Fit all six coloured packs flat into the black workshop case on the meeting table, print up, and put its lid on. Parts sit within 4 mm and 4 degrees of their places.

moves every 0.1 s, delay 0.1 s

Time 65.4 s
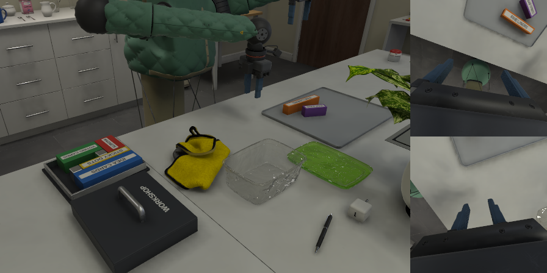C530 R544622529499600500558500419042e420550514 L595576611500600500432500427110e645538725

R549499527500502499500e559494502
R548499527e558496504
R548500528500501500500e559499506
R548501527e560498509
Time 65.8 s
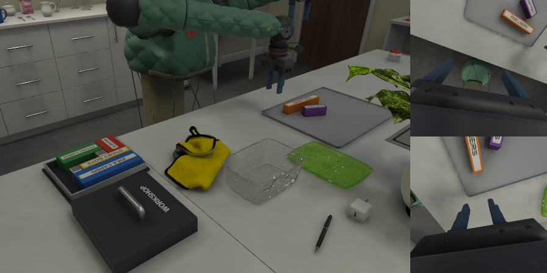C530 R565623539500600500556500417042e442546515 L595576611500600500432500427110e645538725

R544504525e555501510
R538506522e547505509
R527508516e536508507
R517508510e526508505
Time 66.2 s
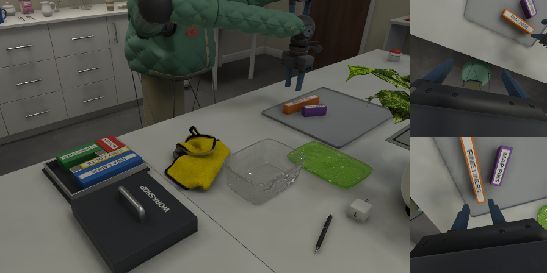C530 R584625549499600500556500417042e464545518 L596576611500600500432500427110e645538725

R507507505
R502504502
hold
R499500500
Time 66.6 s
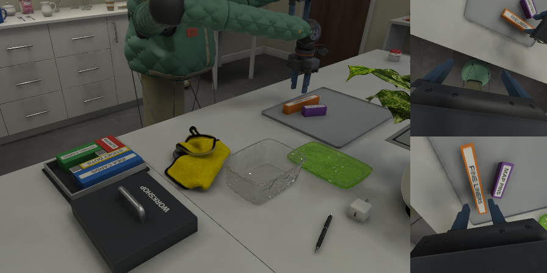C530 R589628552499600500556500417042e470546520 L595576611500600500432500427110e645538726

hold
hold
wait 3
R498499500
R498499499
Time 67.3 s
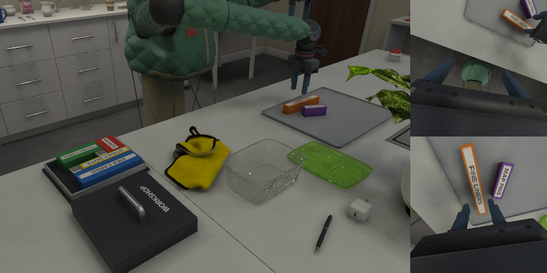C530 R589629552500600500556500417042e470546519 L595576611500600500432500427110e645538726

hold
hold
hold
R501505502
R504512504
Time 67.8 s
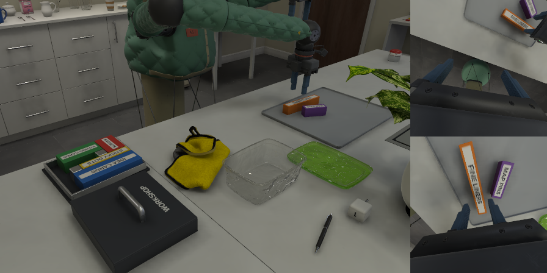C530 R589629552500600500556500417042e469546519 L595576611500600500432500427110e645538726

R506522505500501500500
R507527505e517517501
R504524504e514514501
R501515503e508511500
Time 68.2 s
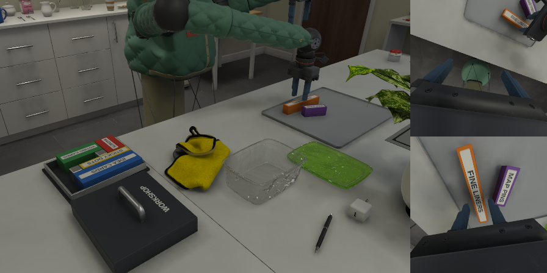C530 R591638553500600500555500417042e474551519 L596576611500600500432500427110e645538726

R499506501e506508500
Re505507500
hold
hold
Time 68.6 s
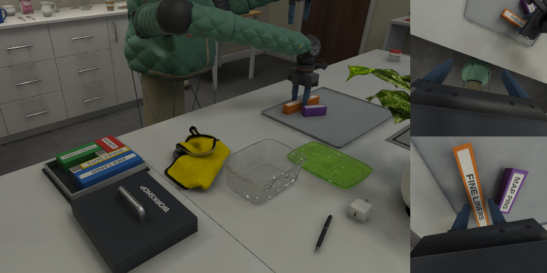C530 R592642554500600500555500417042e475552519 L595576611500600500432500427110e645538726

R499499501500500500460
R499499501500500500460
R499499501500500499460
R499498500500500499464
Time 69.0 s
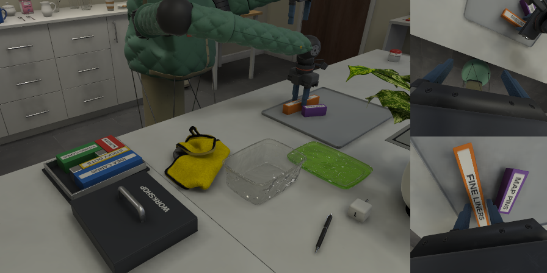C530 R592642554500600500555500417028e475553519 L596576611500600500432500427110e645538726

hold
hold
hold
R499492501
R499483500
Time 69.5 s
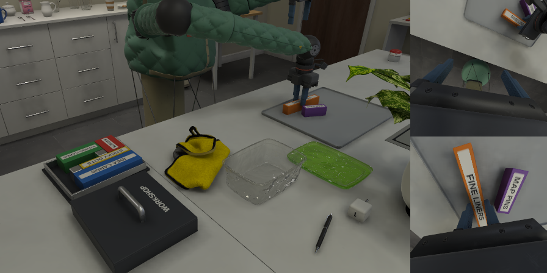C530 R592642554500600500555500417026e474553519 L595576611500600500432500427110e645538726

R497468499e500489503
R493458497e495483503
R482454490500502500500e482484499
R470461482501504500500e470488495
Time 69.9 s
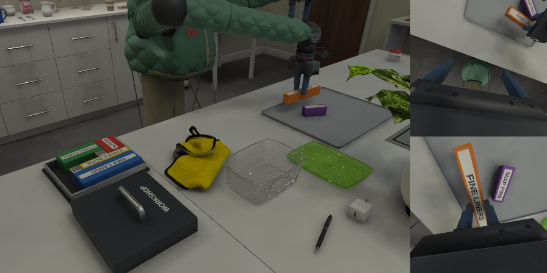C530 R590629553500600500555499417026e471547520 L595576611500600500432500427110e645538726

R460470474501506500500
R455480471500508500500
R454491471500510501500e456506491
R452495470500511501500e454505493
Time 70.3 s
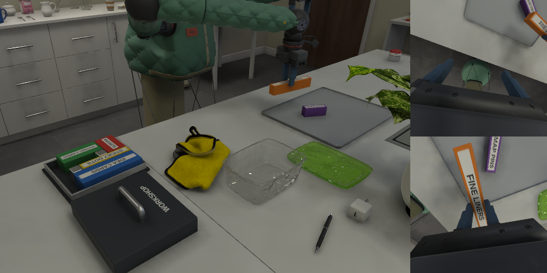C530 R573618542501600500546500411026e453543517 L595576611500600500432500427110e645538726

R452497471500511501500e454508494
R452497471500511500500e454509496
R453499472500511500500e456509498
R452499470500512500500e454512499
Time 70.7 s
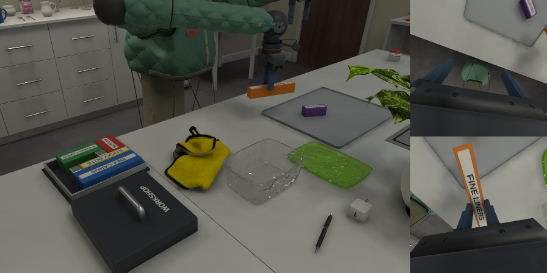C530 R553617530501600500531500405026e430545515 L595576611500600500432500427110e645538726

R453498471500512501500e457514500
R453498471500511501500e458514502
R453498471499511500500e458515504
R453498472499511500500e459514506
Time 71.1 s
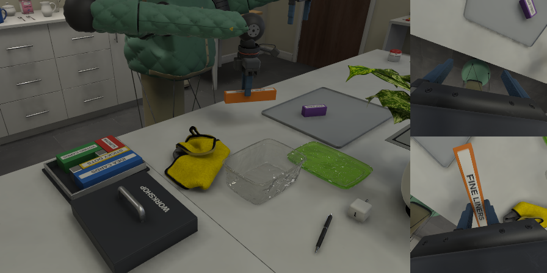C530 R532617517501600500515500401026e408550516 L595576611500600500432500427110e645538725

R452498471500511501500e460516507
R454498472500511501500e463516508
R453499471500511501500e464517509
R452498471500511500500e462518511
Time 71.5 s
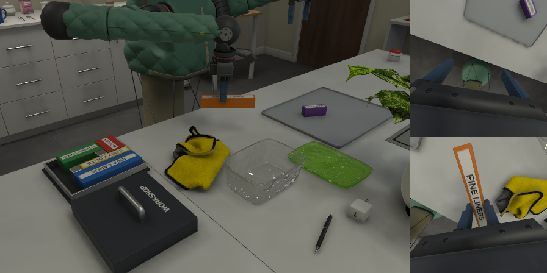C530 R512618505500600500498500400026e388557520 L595576611500600500432500427110e645539726

R453497471500511500500e467517511
R453498471499511500500e469516512
R452498471499512501500
R454498472500511501500
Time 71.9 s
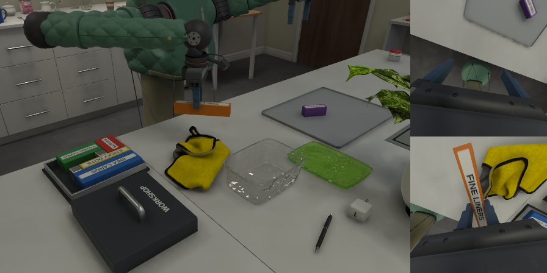C530 R491618492501600500482500402026e371565527 L595576611500600500432500427110e645539726

R453498471500511500500
R452498471500511500500
R452498471499512500500
R452498471499512501500
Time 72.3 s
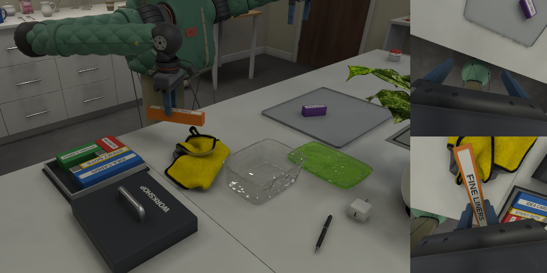C530 R471617480501600501466501406026e358574533 L595576611500600500432500427110e645539726

R452498470500511501500
R454498471500511500500
R454498472499511500500
R453498472499511501500
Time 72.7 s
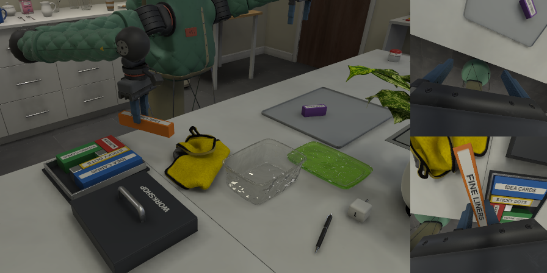C530 R450618467501600500450501413026e349581539 L595576611500600500432500427110e645539726

R453497472500511501500
R453498471500511500500
R453498471499511500500e496507505
R453499471499511501500e497507503
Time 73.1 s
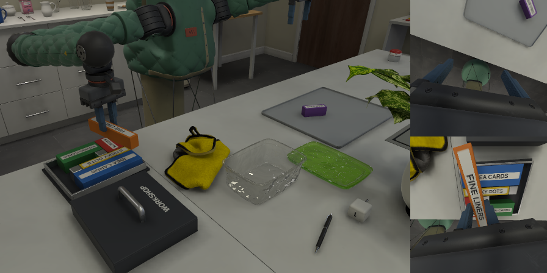C530 R430618455501600501437501422026e344585544 L595576611500600500432500427110e645539726

R454501471499510501500e499504502
R454505472500508500500e500501501
R459511475499505500500e500500500
R465516479499503500500e501500499
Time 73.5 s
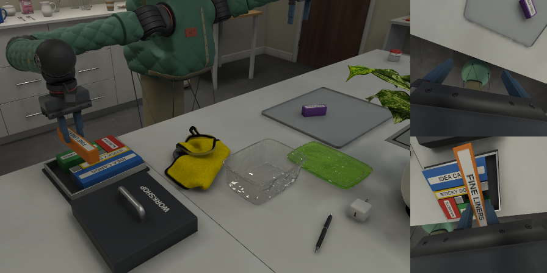C530 R410620443501600501427501431026e341589546 L595576611500600500432500427110e645539726

R478517487e502500498
R489515494e503499497
R496510498e503498497
R499505500
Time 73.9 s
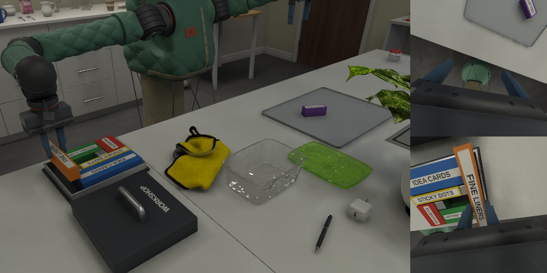C530 R401628438500600500426500433026e340590548 L595576611500600500432500427110e645539726

hold
R500499502
hold
hold
R500498501
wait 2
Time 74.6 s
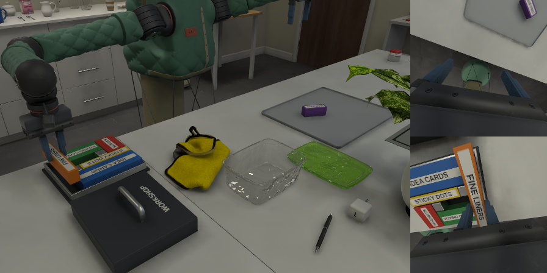C530 R401630438500600500426500433026e340590548 L595576611500600500432500427110e645539726

hold
R501497502
R501497503
R501497502
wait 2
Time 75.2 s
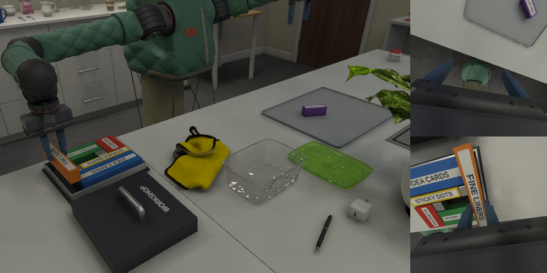C530 R402629438500600500426500433026e340590548 L595576611500600500432500427110e645539726

hold
R499501502500501500500
R498505503
R498508503
R500508502
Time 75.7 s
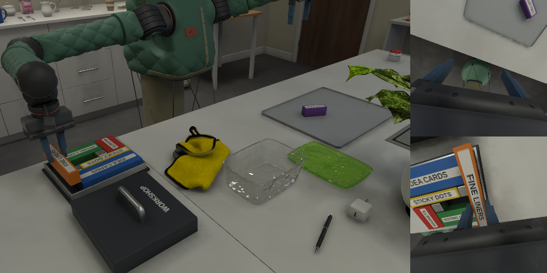C530 R401631438500600500426500433026e340590548 L595576611500600500432500427110e645539726

R500509501
R500510501
R500511501
R500511502
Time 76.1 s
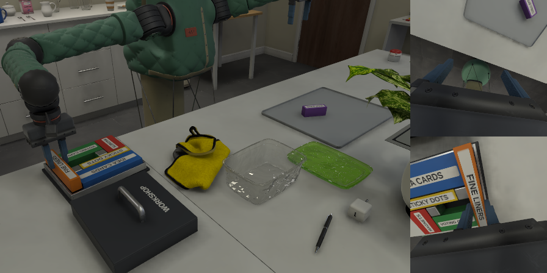C530 R401636438500600500426500433026e339591549 L595576611500600500432500427110e645539726

R500510502
R500507501
R500503501
hold
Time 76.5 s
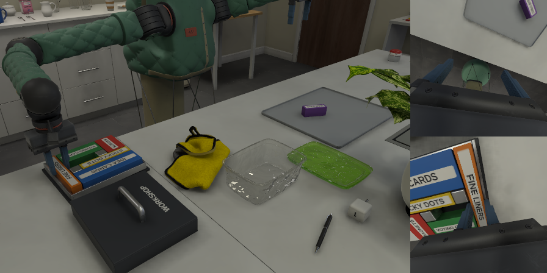C530 R401641438500600500426500433026e339591549 L595576611500600500432500427110e645539726

hold
R500499502500501500510
R500499501500501500508
hold
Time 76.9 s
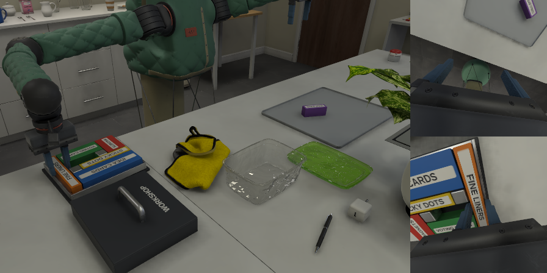C530 R401641438500600500425500434037e339591549 L595576611500600500432500427110e645539726

hold
R500494502
R500487502
R504477503
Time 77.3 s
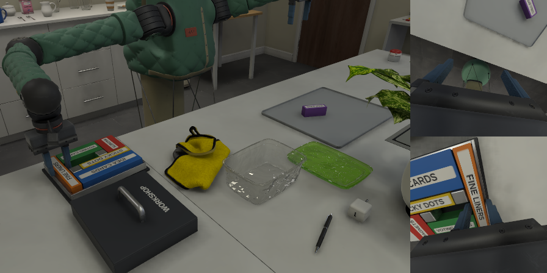C530 R401640438500600500425500434034e339591549 L595576611500600500432500427110e645539726

R510465506499499500500
R521461513500498500500
R533466519500496500500
R543476524500495500500
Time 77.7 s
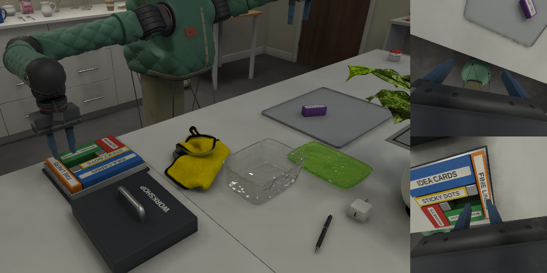C530 R408628442500600500426500432034e340590548 L595576611500600500432500427110e645539726

R547485526500494500500
R548492526500493500508
R548496527500492500500
R549497528501492500500
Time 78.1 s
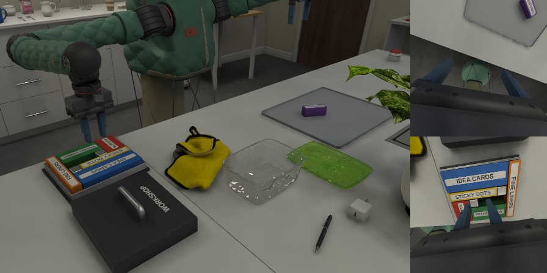C530 R425623450500600499432499427034e343586545 L595576611500600500432500427110e645539726

R548497527501492499500
R548498527500492499500
R549498528500492500500
R548498527500492500500e523482483 Le500501495
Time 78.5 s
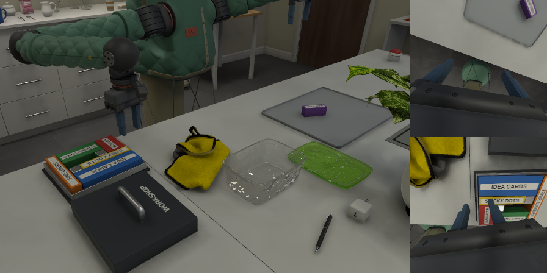C530 R448622462500600500442500418042e348582540 L595576611500600500432500427110e645539726

R549498528500492500500
R553497530500491499500
R552497529500491499500
R547499527501492499500
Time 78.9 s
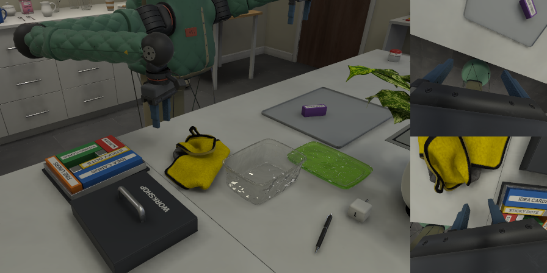C530 R470622473500600499453499412042e357575534 L595576611500600500432500427110e645539726

R549498527500492500500e535476482
R549499527500492500500
R549497528500492500500
R548498527500492499500
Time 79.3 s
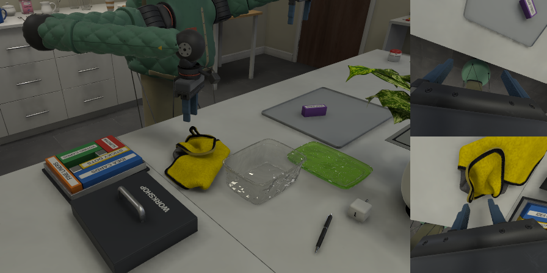C530 R491622484499600500464500407042e370567527 L595576611500600500432500427110e645539726

R549498528500492499500e545480484
R549499528500492499500e547480485
R548498527500492500500e546481487
R549498528500492500500e549483488
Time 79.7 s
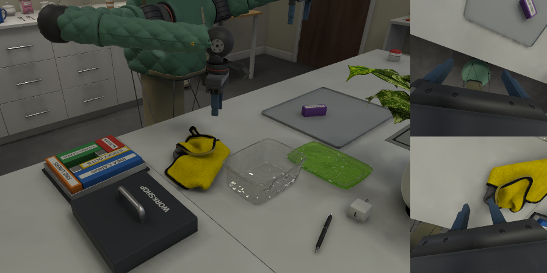C530 R511622494500600500475500403042e385559521 L595576611500600500432500427110e645538726

R549498528500492500500e551486489
R549498528500492499500e552486491
R548498527501492499500
R548497526500492500500
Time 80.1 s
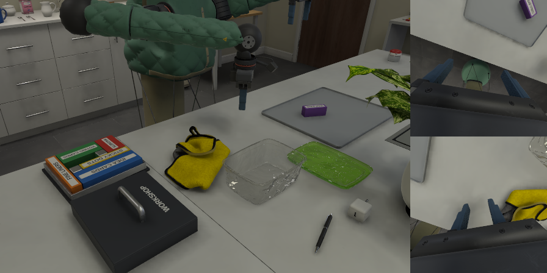C530 R533623505500600500486500401042e405552516 L595576611500600500432500427110e645538726

R548498527500492500500e556490496
R549499528500492499500
R549498527500492499500
R548498527500492500500e555497501
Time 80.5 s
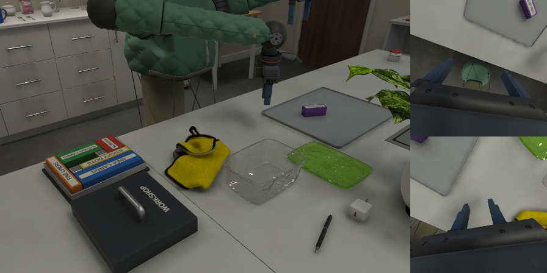C530 R554622516500600500498500400042e426547515 L595576611500600500432500427110e645538726

R548498527500492500500e557495504
R549498528500492499500e558497506
R549498528500493499500e557500508
R548499528499493499500e557502510
